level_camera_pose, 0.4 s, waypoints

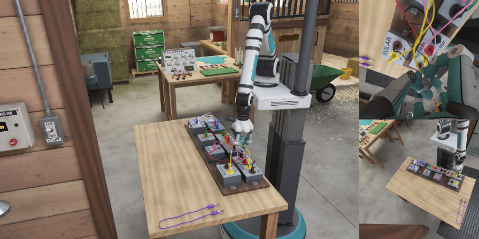R 280 713 1193, 0 100 0, 97 0 -23, 21, tips 0 28 100, 26 -8 109, 8 10 147, -9 10 147, -26 -8 108. Base. Camera 891, -2 42 91, 100 5 0
R570678548500600500597500477021t500500500i500500500m500500500r500500500l500500500 B500500500

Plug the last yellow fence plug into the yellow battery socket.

R570679548500600500597500477024t500500499m503505500r498505500
